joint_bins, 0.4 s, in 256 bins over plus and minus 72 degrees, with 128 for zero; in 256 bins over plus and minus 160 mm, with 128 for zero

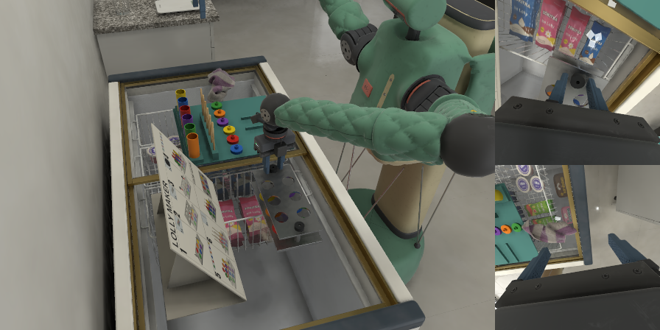R joints -11 117 24 104 119 -94 23, 632 -555 273, 0 0 -100, 0 -100 0, 110. L joints 132 46 -127 127 -70 70 165, 598 179 66, 0 0 -100, -99 -12 0, 36. Torso joints 475. Base. Camera 967 1026 906, -24 -70 -67, -95 32 0

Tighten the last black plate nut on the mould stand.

128 128 128 128 128 128 128 255 128 128 128 128 128 128 128 0 128 128 128 128
